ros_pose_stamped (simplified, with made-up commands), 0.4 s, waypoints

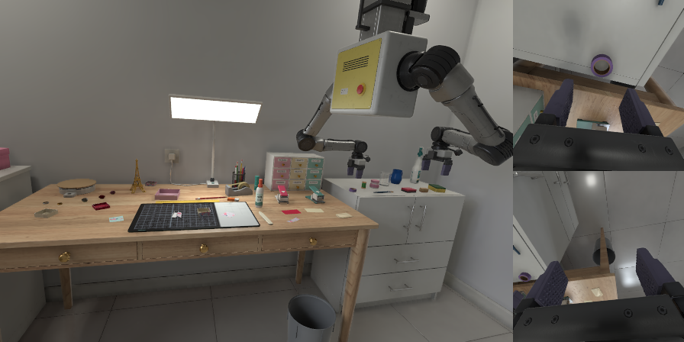R 449 17 1015, 0 0 -100, 0 -100 0, 94. L 270 373 902, 0 1 -100, 7 -100 -1, 64. Base. Camera -718 -928 1221, 27 94 -22, 96 -26 7
right_pose: {position: {x: 0.4486, y: 0.0175, z: 1.0147}, orientation: {x: 1.000, y: 0.000, z: 0.000, w: 0.001}}
right_gripper: {position: 0.0940}
left_pose: {position: {x: 0.2705, y: 0.3726, z: 0.9017}, orientation: {x: -0.999, y: -0.034, z: 0.002, w: 0.006}}
left_gripper: {position: 0.0640}
base: {forward: 0.0000, left: 0.0000, turn_left: 0.000}

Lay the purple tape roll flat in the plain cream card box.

right_pose: {position: {x: 0.4483, y: 0.0178, z: 1.0146}, orientation: {x: 1.000, y: 0.000, z: 0.000, w: 0.000}}
left_pose: {position: {x: 0.2749, y: 0.3677, z: 0.8237}, orientation: {x: -0.999, y: -0.038, z: 0.002, w: 0.006}}
